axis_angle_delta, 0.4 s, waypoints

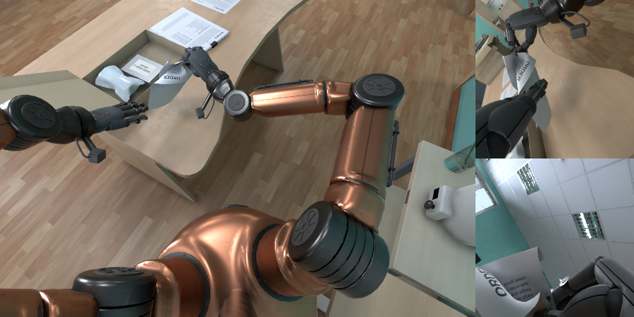R 584 -15 966, 82 35 -45, 39 23 89, 0, tips 14 31 105, 16 43 105, 3 40 106, -10 37 102. L 390 170 939, 1 0 -100, -79 61 0, 25, tips 47 -87 62, 23 -121 81, 4 -129 86, -15 -122 82. Camera 41 -17 1402, 43 -12 -90, -26 -97 0

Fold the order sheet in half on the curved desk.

right position: -3.1 -2.0 -4.8; rotation: 0.63 -0.77 0.03 10.1; thumb: 0.0 1.5 -0.5; index: 0.1 -0.9 -0.3; middle: 0.0 -0.4 -0.3; ring: 0.0 -0.1 0.0
left position: 0.0 0.1 0.0; thumb: 0.0 0.0 0.0; index: 0.0 -0.1 0.0; middle: 0.0 0.0 0.0; ring: 0.1 0.1 0.0
